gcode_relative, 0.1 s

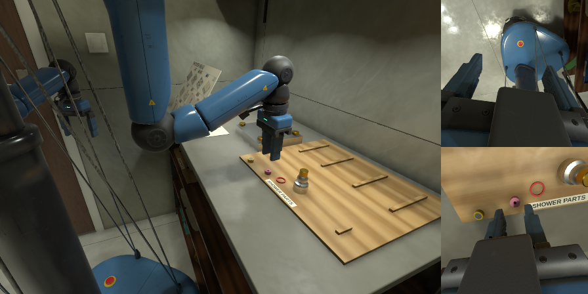R 272 -447 79, 3 -4 -100, -75 -66 1, 31. L 243 260 46, 0 0 -100, 25 -97 0, 94. Base. Camera -293 -485 377, 84 29 -46, 33 -94 1

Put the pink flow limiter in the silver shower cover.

T1 G91 G1 X-0.4 Y0.3 Z-4.1 A0.4 B0.0 C0.0 S30.7
